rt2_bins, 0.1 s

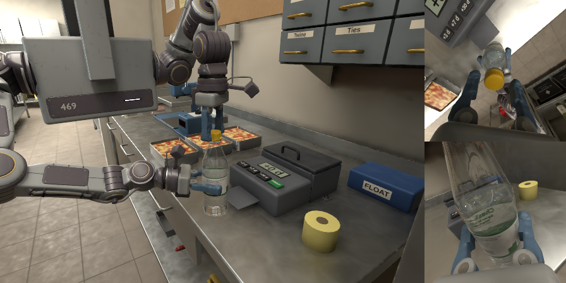R 338 193 986, 46 88 -12, 89 -46 -1, 72. L 338 188 1117, 0 0 -100, 51 -86 0, 48. Base. Camera 779 -72 1283, -81 47 -35, 51 86 -2

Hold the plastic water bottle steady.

0 128 128 128 128 128 128 1 128 128 128 128 128 128 85 128 128 128
